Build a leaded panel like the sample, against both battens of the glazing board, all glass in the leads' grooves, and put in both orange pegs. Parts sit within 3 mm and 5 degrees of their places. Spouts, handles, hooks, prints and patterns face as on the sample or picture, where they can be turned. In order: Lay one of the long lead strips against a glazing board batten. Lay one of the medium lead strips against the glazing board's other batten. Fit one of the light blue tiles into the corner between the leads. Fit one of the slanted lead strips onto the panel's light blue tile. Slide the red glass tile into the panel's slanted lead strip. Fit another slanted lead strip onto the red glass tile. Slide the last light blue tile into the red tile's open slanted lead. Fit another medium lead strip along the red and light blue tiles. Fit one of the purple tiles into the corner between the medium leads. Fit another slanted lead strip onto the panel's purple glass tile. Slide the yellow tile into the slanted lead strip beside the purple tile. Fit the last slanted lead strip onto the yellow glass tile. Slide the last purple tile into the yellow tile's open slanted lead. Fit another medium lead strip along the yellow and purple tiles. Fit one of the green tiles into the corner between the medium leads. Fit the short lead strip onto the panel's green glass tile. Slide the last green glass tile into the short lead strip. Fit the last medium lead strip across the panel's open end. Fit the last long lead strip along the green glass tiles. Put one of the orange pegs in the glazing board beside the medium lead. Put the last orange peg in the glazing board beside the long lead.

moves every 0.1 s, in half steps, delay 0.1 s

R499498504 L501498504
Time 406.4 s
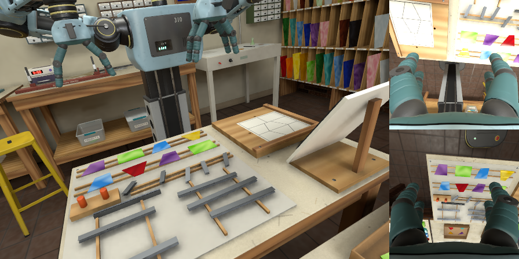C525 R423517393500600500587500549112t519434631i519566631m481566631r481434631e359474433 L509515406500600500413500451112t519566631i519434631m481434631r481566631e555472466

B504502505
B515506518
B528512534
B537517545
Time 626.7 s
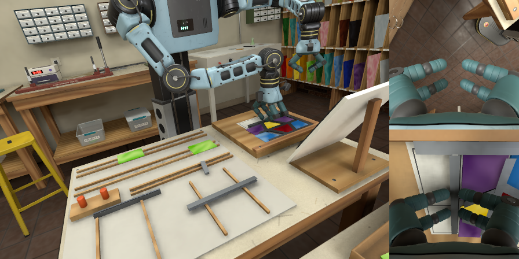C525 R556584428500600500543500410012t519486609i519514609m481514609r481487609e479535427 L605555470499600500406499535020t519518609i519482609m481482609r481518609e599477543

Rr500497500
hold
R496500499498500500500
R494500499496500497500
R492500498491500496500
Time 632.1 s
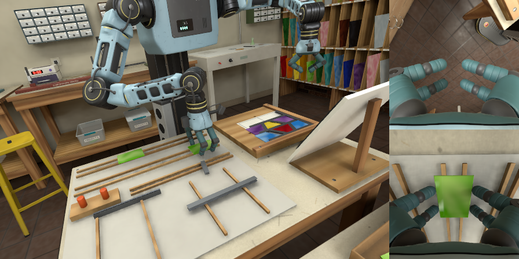C525 R493586396500600500541501409053t519465618i519534617m481534618r481465618e419536415 L605555470499600500406500535020t519518609i519482609m481482609r481518609e599477543

hold
Rt500501500i500498500m500498500r500502500
R498504500t500504499i500494499m500494499r500506499
Rr500507499
Rt500504499i500494498m500494498r500506498
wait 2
Re496486479
R500502502e490466451
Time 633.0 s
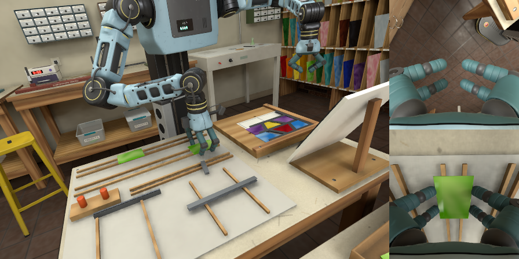C525 R494586396500600500542500409050t519467617i519533617m481533617r481467617e419536415 L605555470499600500406500535020t519518609i519482609m481482609r481518609e599477543

Re489446426
Re491434416
R496502499e495428415
Re500426420
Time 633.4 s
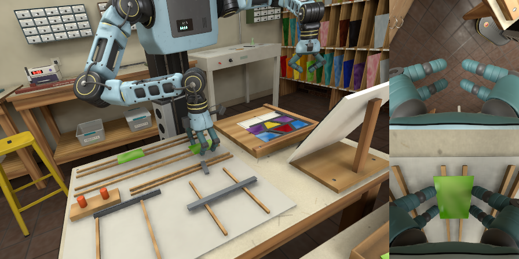C525 R494586397500600500542500409050t519467617i519533617m481533617r481467617e418530406 L605555470500600500406500535020t519518609i519482609m481482609r481518609e599476543

Re507426428
Re511428437
Re514430444
R494490499e511442455
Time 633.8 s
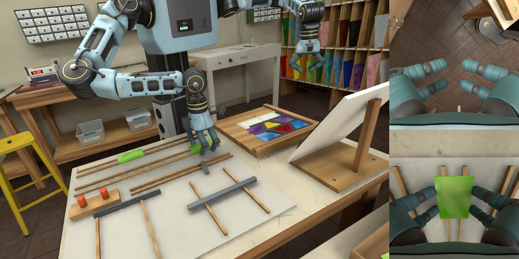C525 R494586397500600500542500409050t519467617i519533617m481533617r481467617e419518394 L605555470500600500406500535020t519518609i519482609m481482609r481518609e599476543

R494474499e504458470
R509452508e510476482
R530434524e528492485
R566438548
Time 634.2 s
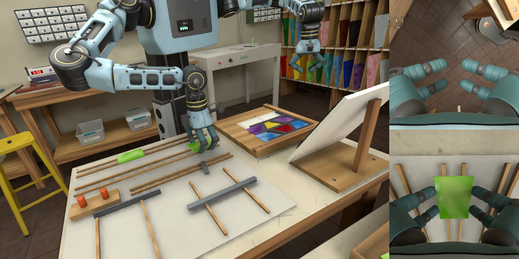C525 R494583397500600500542500409050t519467617i519533617m481533617r481467617e420511388 L605555470499600500406499535020t519518609i519482609m481482609r481518609e599477543

R599454573
R626474591
R641484600
R644492605e666544536
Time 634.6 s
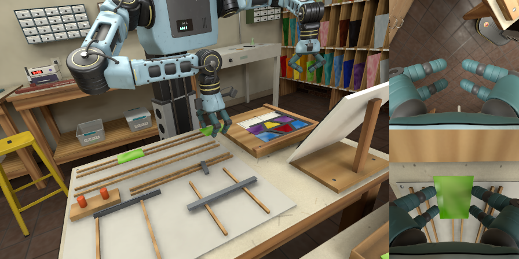C525 R507575406500600500541500409050t519467617i519533617m481533617r481467617e433515387 L605555470500600500406500535020t519518609i519482609m481482609r481518609e599477543

R644498607e666532548
R644504607
R642512604
R633514597
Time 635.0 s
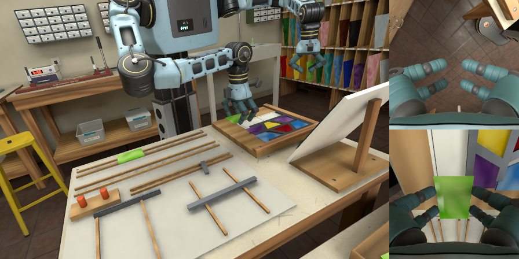C525 R531575422499600500541501409050t519467617i519533617m481533617r481467617e460522393 L605555470500600500406500535020t519518609i519482609m481482609r481518609e599477543

R617516587
R592512570
R565510550
R539506530
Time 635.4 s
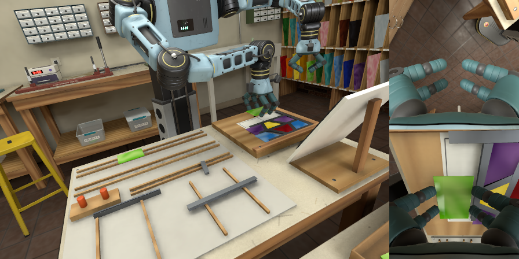C525 R551578436498600500541501409050t519467617i519533617m481533617r481467617e481522406 L605555471499600500406499535020t519518609i519482609m481482609r481518609e599477543

hold
hold
hold
hold
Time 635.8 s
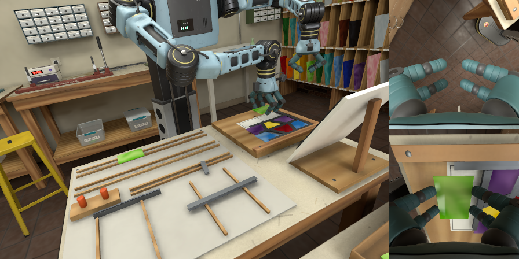C525 R556578440499600500541501409050t519467617i519533617m481533617r481467617e485522411 L605555470499600500406500535020t519518609i519482609m481482609r481518609e599477543

R500506500
R500514500498500498500
R500520500
R498522500
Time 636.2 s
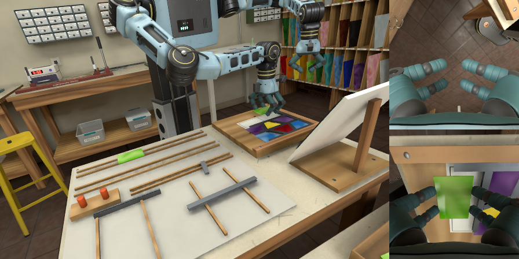C525 R556580440500600500541500409050t519467617i519533617m481533617r481467617e485522411 L605555470499600500406499535020t519518609i519482609m481482609r481518609e599477543

R498520502
R498518502
hold
hold
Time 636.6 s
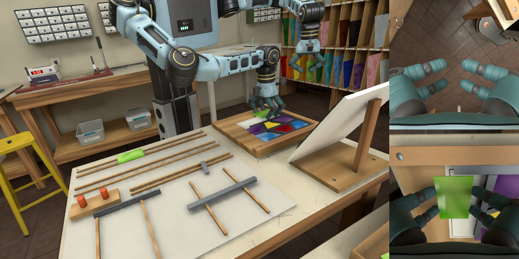C525 R557583440500600500542500409049t519467617i519533617m481533617r481467617e485523412 L605555470499600500406500535020t519518609i519482609m481482609r481518609e599477543

hold
hold
R498500500
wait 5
R498498500500500500500
hold
hold
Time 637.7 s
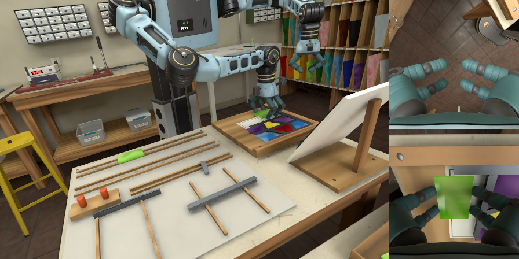C525 R557583440501600500542500409050t519467617i519533617m481533617r481467616e485523412 L605555470499600500406500535020t519518609i519482609m481482609r481518609e599477543

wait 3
Ri500496499m500496499r500504499
Rt500501500i500498500m500498500r500501500
Rt500498501i500502501m500502501r500498501
R496500501496500497500t500497502i500503502m500503502r500497502
R496500501493500496500
R496498501485500493500
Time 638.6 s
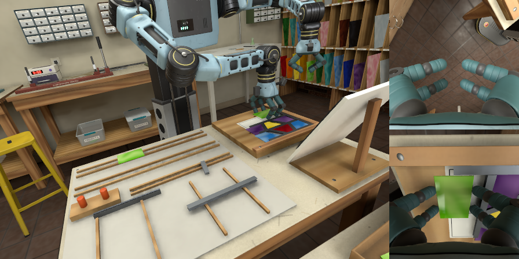C525 R557582440501600499542499409053t519466618i519535618m481535618r481465618e485523412 L605555470499600500406499535020t519518609i519482609m481482609r481518609e599477543

R496494501481500492500
R498492498479500492500t500498501
R501492494481500492500
R509494484485500493500t500498501r500499501
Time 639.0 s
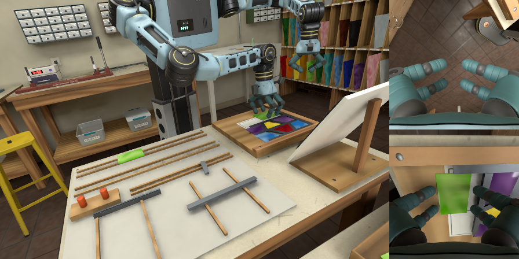C525 R557582440504600492541491409055t519465619i519536619m481536619r481465618e485523412 L605555470499600500406499535020t519518609i519482609m481482609r481518609e599477543

R515496475t500499501
R519498469
R517500469
R513500474
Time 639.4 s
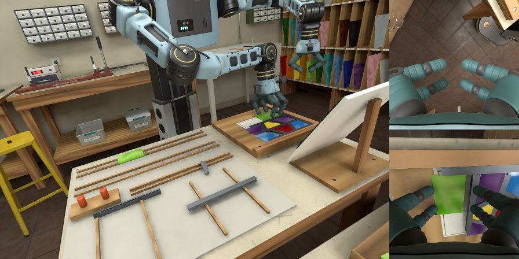C525 R559581436507599486541484410057t519463620i519536619m481536619r481463619e486522412 L605555470499600500406500535020t519518609i519482609m481482609r481518609e599477543

R511500478t500501500
Rt500502500r500501499
hold
R495498505
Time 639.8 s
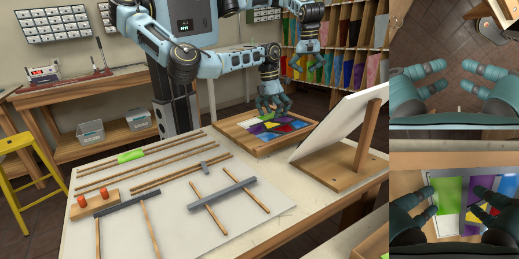C525 R561581433507599486541484410057t519463620i519536619m481536619r481463619e487521411 L605555470499600500406500535020t519518609i519482609m481482609r481518609e599477543

R491496514t500502500r500501500
R488488518t500502500
R491480514r500500501
R492482509t500500499
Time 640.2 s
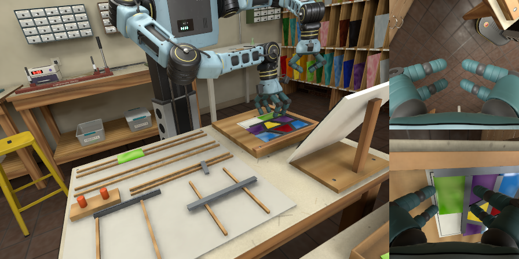C525 R561580434507599485541484410055t519465620i519536619m481536619r481464618e486521411 L605555470499600500406499535020t519518609i519482609m481482609r481518609e599477543

R495488505t500499499r500499500
Ri500501500m500501500r500499500
Rt500499500
hold
hold
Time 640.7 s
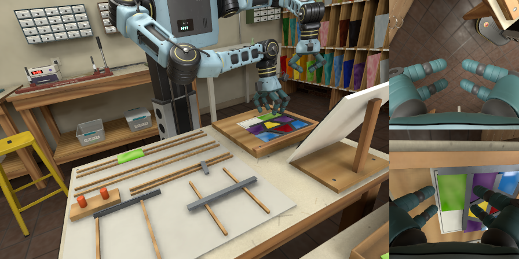C525 R560578435507599485541484410057t519464619i519536619m481537619r481464619e486521411 L605555470499600500406499535020t519518609i519482609m481482609r481518609e599477543

R486496489502492500500t500511491i500489491m500489491r500511491
R473494474504484501500i500488491m500488491r500512491
R451492451505472503500t500510492i500489492m500489492e453494441
R433490429509460504500t500508497i500491496m500491496r500509496
R411486406511446504500t500501500i500499500m500499500r500501500
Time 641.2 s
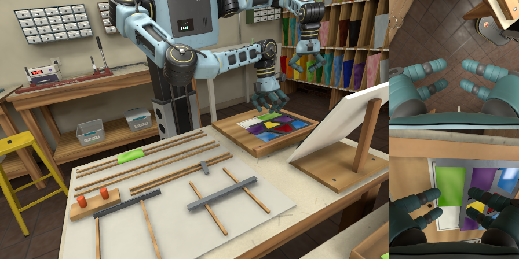C525 R557577432508599487547485413036t519474610i519526611m481526611r481474611e483521407 L605555471499600500406499535020t519518609i519482609m481482609r481518609e599477543

R394482389515436505500t500502498i500497498m500496498r500504498
R382484378515428505500t500501499i500498499m500498499r500502499
R377486373517424508500t500504498i500495497m500496497r500505497
R375490370517424508500t500503501i500497500m500497500r500503500e370450435
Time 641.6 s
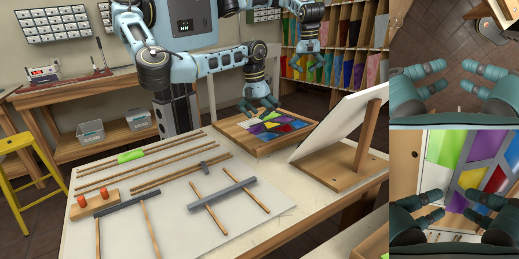C525 R542575416508600497573492432028t519478609i519522609m481522609r481478609e465518392 L605555470499600500406499535020t519518609i519482609m481482609r481518609e599477543

R375492370517424508500t500501500i500498499m500497499r500503499
R376498369517424506500i500501501m500501501r500500501
R376502369517424506500t500501500i500500501m500500501
R378506369517424506500
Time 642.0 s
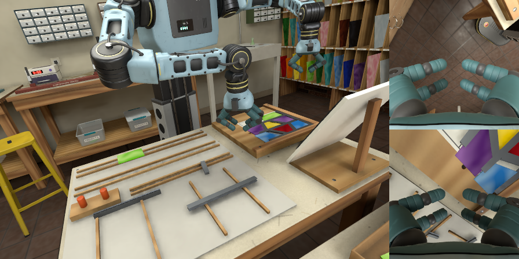C525 R523574396504600509594499467023t519480609i519519608m481519608r481481609e445511383 L605555470499600500406499535020t519518609i519482609m481482609r481518609e599477543

R381508374517426506500
R390510388515432505500
R407512404511440504500
R434520433507458504500
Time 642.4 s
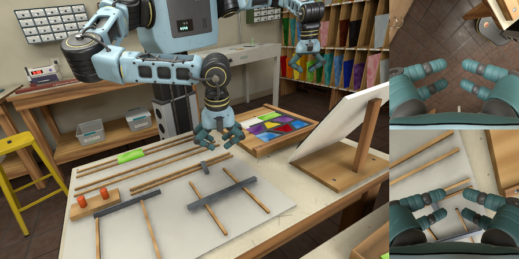C525 R504576376496598518600503507022t519481609i519520609m481519609r481481609e433505382 L605555470499600500406500535020t519518609i519482609m481482609r481518609e599477543

R459526461504476503500
R479524483
R491514494500496502500
hold
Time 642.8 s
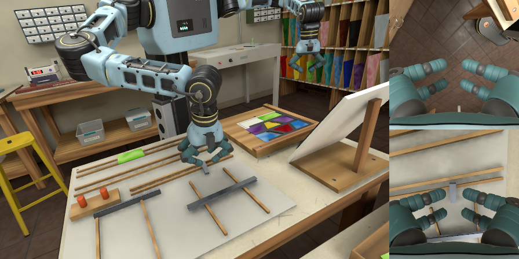C525 R495579368491597521597504525022t519481609i519519609m481519609r481481609e431505382 L605555470500600500406500535020t519518609i519482609m481482609r481518609e599477543

hold
hold
R498506502
R497514504
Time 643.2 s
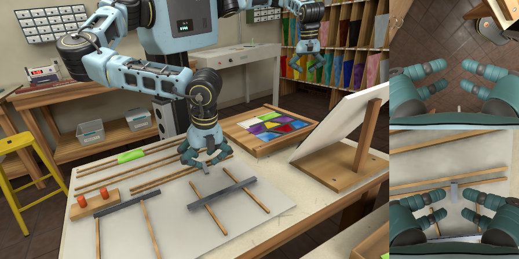C525 R495580368490597520596504526022t519481609i519519609m481519609r481481609e431505382 L605555470500600500406500535020t519518609i519482609m481482609r481518609e599477543

R497524505
R496528507498500498500
R496526507
R496522507
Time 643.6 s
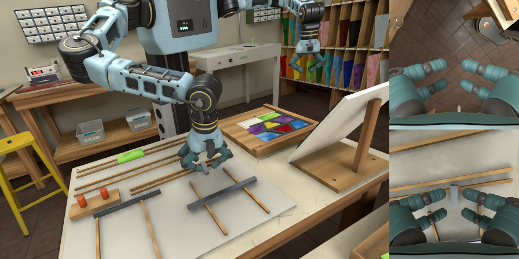C525 R495583368491597520597504526022t519481609i519519609m481519609r481481609e431506382 L605555470499600500406500535020t519518609i519482609m481482609r481518609e599477543

R497514505
R498508502500500500500
hold
hold
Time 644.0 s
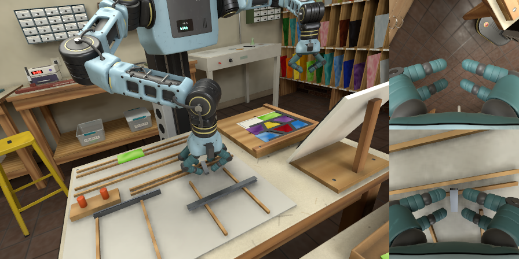C525 R494586369491598520597504526022t519481609i519519609m481519609r481481609e431507383 L605555470500600500406500535020t519518609i519482609m481482609r481518609e599477543

hold
Rt500505500i500495500m500495500r500505500
hold
Rt500505500i500495500m500495500r500505500
Rt500505500i500495500m500495500r500505500
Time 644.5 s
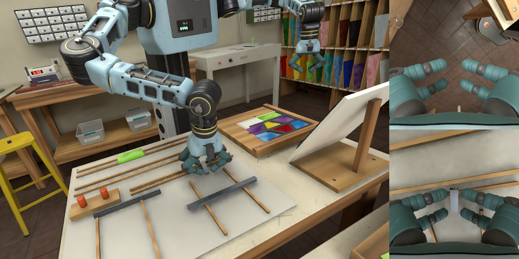C525 R494586369491598520597504526016t519485609i519517609m481516609r481483609e431507383 L605555470500600500406500535020t519518609i519482609m481482609r481518609e599477543

Rt500505500i500495500m500495500r500505500
Rt500505500i500495500m500495500r500505500
Rt500505500i500495500m500495500r500505500
Rt500501500i500499500m500499500r500501500
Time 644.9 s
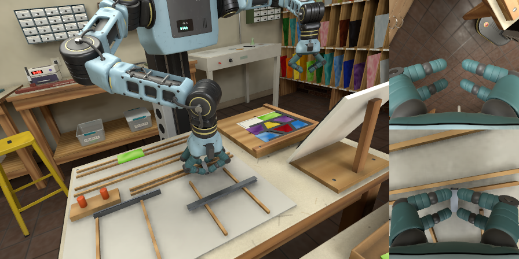C525 R494586369491598520597504526006t519490609i519512609m481512609r481488609e431507383 L605555470499600500406500535020t519518609i519482609m481482609r481518609e599477543

Rt500501499i500498498m500498498r500502498
Rt500503498i500495497m500495497r500505497
Ri500494497m500495497r500505497
hold
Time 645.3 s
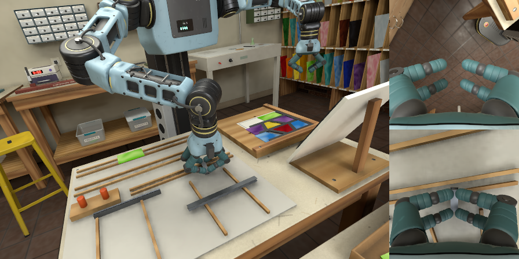C525 R494586369491598520597504526001t519492608i519510609m481509608r481491609e431507383 L605555470499600500406500535020t519518609i519482609m481482609r481518609e599477543

hold
R498484502e499488496
R501466506
R518446524498498498500
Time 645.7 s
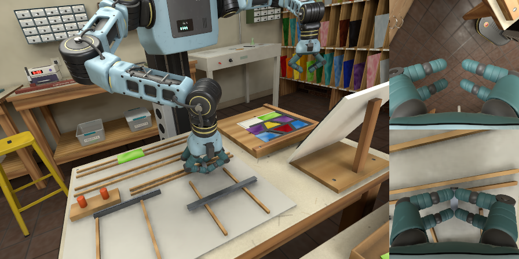C525 R494585369491598520597504526000t519492609i519508609m481508609r481492608e431507383 L605555470499600500406500535020t519518609i519482609m481482609r481518609e599477543

R539438551496496497500
R568446585493494496500
R595462615489492494500
R609478635489490494500
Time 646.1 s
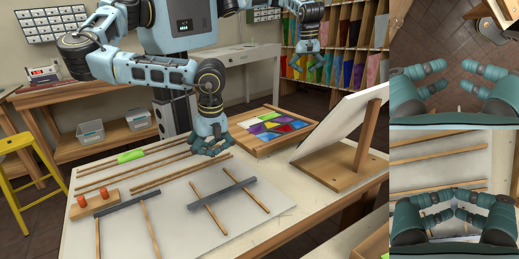C525 R501576377492598517596503528000t519492609i519508609m481508609r481492608e432504382 L605555470500600500406500535020t519518609i519482609m481482609r481518609e599477543

R618488642487488491500e600528508
R619494645489488492500e615530517
R619500647487488491500e625530528
R617508646487488491500e632532541
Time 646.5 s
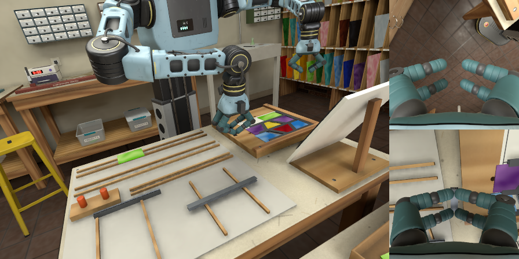C525 R518575396494599511594502533000t519492609i519508609m481508609r481492608e446509382 L605555470500600500406500535020t519518609i519482609m481482609r481518609e599477543

R616514644487488491500e634530556
R606516632489490492500e624524564
R593516615491492492500e609518565
R569514590493494493500
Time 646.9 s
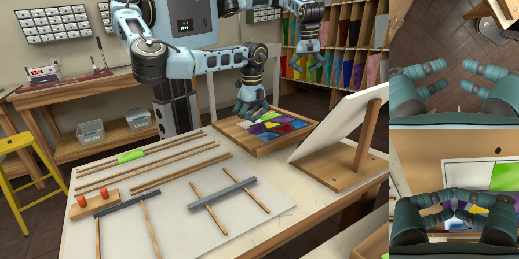C525 R537576418497600504592501539000t519492609i519508609m481508609r481492608e467513390 L605555470500600500406500535020t519518609i519482609m481482609r481518609e599477543

R548510563495496495500
R527506536
R511502517498498498500
hold
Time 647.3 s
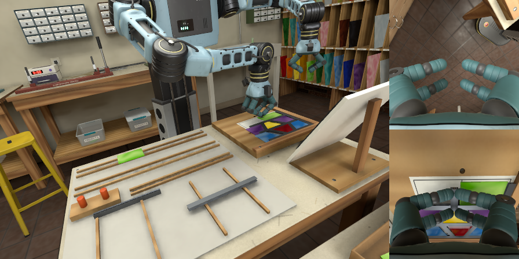C525 R548578430499600500591501541000t519492609i519508609m481508609r481492608e478515397 L605555470499600500406499535020t519518609i519482609m481482609r481518609e599477543

hold
hold
R498508502500500498500
R497516504
R495522503
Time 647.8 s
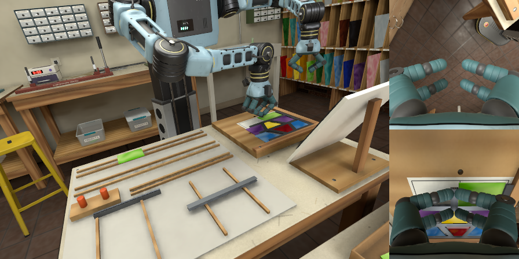C525 R548579430500600500591500542000t519492609i519508609m481508609r481492608e479515398 L605555470499600500406499535020t519518609i519482609m481482609r481518609e599477543

R496524501
R496522501
R498518500
hold
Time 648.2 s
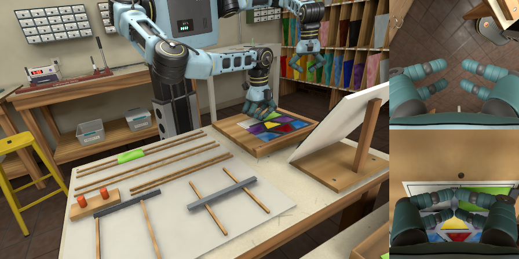C525 R548583431500600500591500542000t519492609i519508609m481508609r481492608e479517399 L605555470499600500406499535020t519518609i519482609m481482609r481518609e599477543

hold
hold
R498500500
hold
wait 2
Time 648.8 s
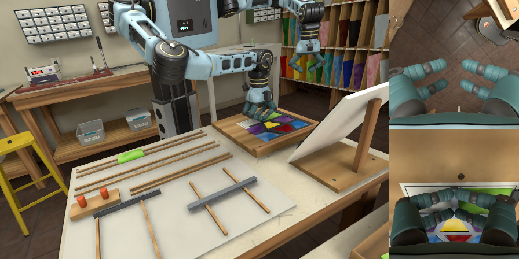C525 R548583431500600500591499542000t519492609i519508609m481508609r481492609e479517399 L605555470499600500406499535020t519518609i519482609m481482609r481518609e599477543

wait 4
Ri500496497
Rt500501499i500498499m500498499r500502499
Rt500499500i500501500m500501500r500499500
Rt500497500i500503500m500503500r500497500
Rt500495500i500505500m500505500r500495500
Rt500487500i500513500m500512500r500488500
R498498502t500488500i500513500m500511500r500489500
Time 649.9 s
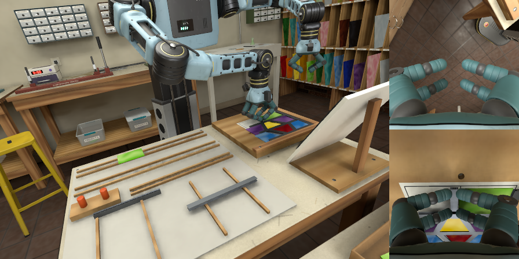C525 R548584431500600500591500542005t519490609i519510609m481510609r481489609e479517399 L605555470499600500406499535020t519518609i519482609m481482609r481518609e599477543

Ri500509500m500509500
hold
hold
hold
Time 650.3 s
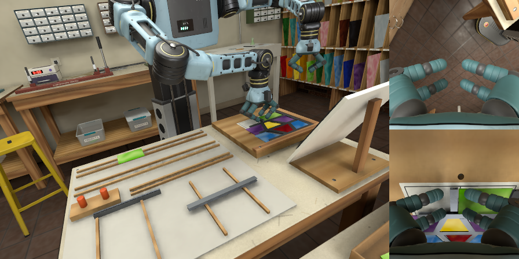C525 R548583431500600500591500542028t519478609i519522609m481522609r481479609e479517399 L605555470499600500406499535020t519518609i519482609m481482609r481518609e599477543

R496500499502500498500
R496502499503500495500
R496502499506500489500
R498498502508500481500
R498496502511500476500
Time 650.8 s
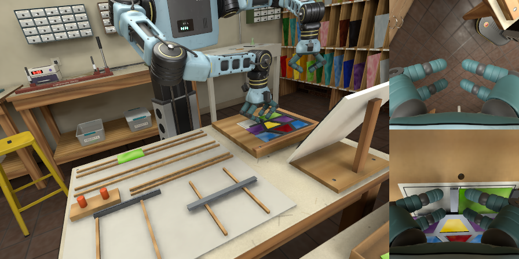C525 R548584431503600501591497542028t519478609i519522609m481522609r481479609e477517399 L605555470499600500406499535020t519518609i519482609m481482609r481518609e599477543

R498494502511500474500
R504494503511500476500
R509496506510500482500
R516496509
